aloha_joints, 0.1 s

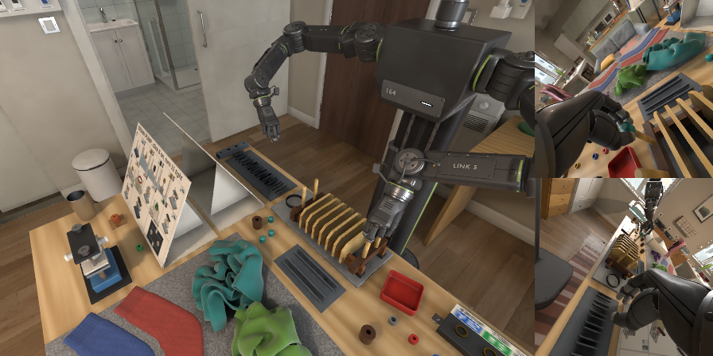R joints 54 84 -74 108 117 -55 -70, 370 -328 186, 0 0 -100, 21 98 0, 20, tips 12 23 105, 20 55 106, 6 56 105, -8 34 56, -18 33 50. L joints 83 49 -114 125 28 -74 104, 439 168 157, 4 0 -100, -98 -17 -4, 10, tips 13 -27 104, 21 -49 106, 5 -51 105, -8 -36 47, -18 -35 43. Torso joints 816. Base. Camera 917 368 734, -46 -61 -65, -79 61 -2
[1.452, 0.855, -1.998, 2.181, 0.489, -1.293, 1.824, 0.12, 0.013, -0.027, 0.104, 0.021, -0.049, 0.106, 0.005, -0.051, 0.105, -0.008, -0.036, 0.047, -0.018, -0.035, 0.043, 0.950, 1.472, -1.295, 1.883, 2.041, -0.963, -1.216, 0.25, 0.012, 0.023, 0.105, 0.020, 0.055, 0.106, 0.006, 0.056, 0.105, -0.008, 0.034, 0.056, -0.018, 0.033, 0.050, 0.816, 0.000, 0.000, 0.000]

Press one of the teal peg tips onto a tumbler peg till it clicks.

[1.435, 0.848, -2.003, 2.168, 0.471, -1.285, 1.831, 0.00, 0.016, -0.049, 0.095, 0.018, -0.036, 0.100, 0.005, -0.042, 0.101, -0.008, -0.036, 0.046, -0.018, -0.034, 0.044, 0.951, 1.471, -1.294, 1.881, 2.040, -0.964, -1.215, 0.25, 0.012, 0.023, 0.105, 0.021, 0.055, 0.106, 0.006, 0.056, 0.105, -0.008, 0.034, 0.056, -0.018, 0.033, 0.050, 0.816, 0.000, 0.000, 0.000]
